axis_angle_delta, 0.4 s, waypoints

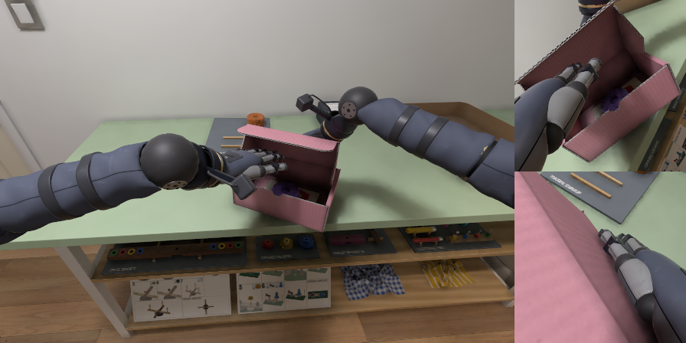R 648 -129 885, -25 33 -91, 97 15 -21, 29, tips 56 104 74, 27 143 97, 4 153 102, -18 145 97, -40 123 85. L 522 -19 924, 17 -22 -96, -77 57 -27, 30, tips 56 -104 74, 27 -143 97, 4 -154 102, -18 -145 98, -40 -123 85. Base. Head -3 36. Camera 137 -4 1268, 80 -4 -59, -5 -100 0

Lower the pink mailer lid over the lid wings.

right position: 0.1 0.0 -1.3; rotation: -0.29 -0.96 0.00 7.7; gripper: 2.9; thumb: -0.1 0.0 0.0; middle: 0.1 0.0 0.0; ring: 0.1 -0.1 0.1; little: 0.0 0.0 0.0
left position: 0.8 -0.3 -4.2; rotation: 0.30 0.95 -0.03 0.8; gripper: 3.0; thumb: 0.0 0.0 0.0; index: 0.0 0.0 0.0; middle: 0.0 0.0 0.0; ring: 0.0 0.0 0.0; little: 0.0 0.1 0.1
base: 0.0 0.0 0.0
